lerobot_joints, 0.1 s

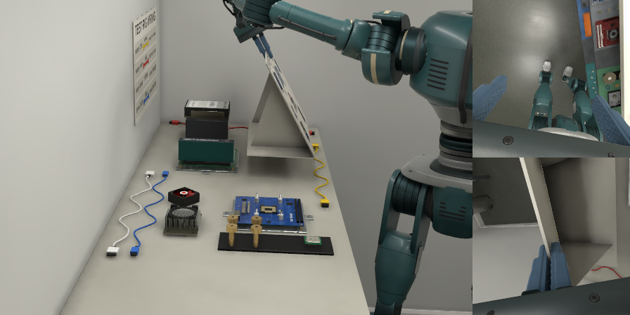R joints 126 61 61 76 44 95 10, -123 -618 327, -24 44 -87, 39 -77 -50, 3. L joints 127 45 -103 120 -61 89 -108, 350 155 353, 0 0 -100, 0 -100 0, 110. Torso joints 491. Base. Camera 1650 239 678, -83 -45 -33, -48 88 3
{"right_j1.pos": 126.3, "right_j2.pos": 61.5, "right_j3.pos": 61.3, "right_j4.pos": 76.4, "right_j5.pos": 43.5, "right_j6.pos": 94.7, "right_j7.pos": 9.6, "right_grip.pos": 2, "left_j1.pos": 127.4, "left_j2.pos": 45.0, "left_j3.pos": -103.3, "left_j4.pos": 119.7, "left_j5.pos": -60.7, "left_j6.pos": 89.4, "left_j7.pos": -108.4, "left_grip.pos": 100, "t1.pos": 490.8, "forward.pos": 0.0, "left.pos": 0.0, "turn_left.pos": 0.0}

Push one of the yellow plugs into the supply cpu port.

{"right_j1.pos": 126.2, "right_j2.pos": 61.4, "right_j3.pos": 60.9, "right_j4.pos": 76.3, "right_j5.pos": 43.2, "right_j6.pos": 95.1, "right_j7.pos": 9.4, "right_grip.pos": 0, "left_j1.pos": 127.4, "left_j2.pos": 45.0, "left_j3.pos": -103.3, "left_j4.pos": 119.7, "left_j5.pos": -60.7, "left_j6.pos": 89.4, "left_j7.pos": -108.5, "left_grip.pos": 100, "t1.pos": 490.9, "forward.pos": -0.1, "left.pos": 0.1, "turn_left.pos": 0.0}
